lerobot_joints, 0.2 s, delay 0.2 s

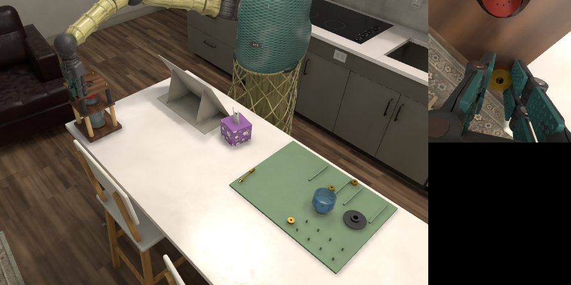R joints 114 46 50 56 117 82 -3, 909 -581 289, 0 1 -100, -11 99 1, 23. Torso joints 763. Base. Camera 1917 542 1250, -67 -30 -67, -42 91 1
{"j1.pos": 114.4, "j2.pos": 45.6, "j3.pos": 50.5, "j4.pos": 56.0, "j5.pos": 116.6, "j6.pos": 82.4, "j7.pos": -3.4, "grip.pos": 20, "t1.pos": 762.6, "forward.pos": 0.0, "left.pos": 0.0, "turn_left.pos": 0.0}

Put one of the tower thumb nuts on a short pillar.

{"j1.pos": 116.1, "j2.pos": 44.2, "j3.pos": 45.9, "j4.pos": 55.6, "j5.pos": 120.1, "j6.pos": 81.3, "j7.pos": 44.3, "grip.pos": 0, "t1.pos": 762.7, "forward.pos": 0.0, "left.pos": 0.0, "turn_left.pos": 0.0}
